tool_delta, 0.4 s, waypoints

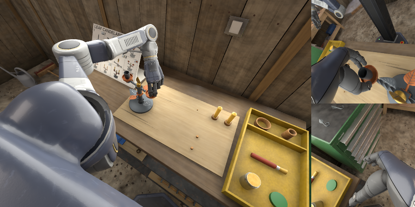R 474 485 -150, -2 72 69, 88 34 -33, 96, tips 15 -12 123, 21 106 124, 4 106 125, -13 107 122, -28 104 102. L -23 498 478, 0 100 0, -24 0 97, 42, tips 14 -18 125, 24 -75 125, 6 -75 125, -10 -42 64, -22 -40 58. Base. Head 41 51. Camera 690, 0 78 62, 100 0 0

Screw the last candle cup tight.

R500500500 L500501504500500485501t500501500i500501500m500500500r500501501l501501502 B500500500 E500500
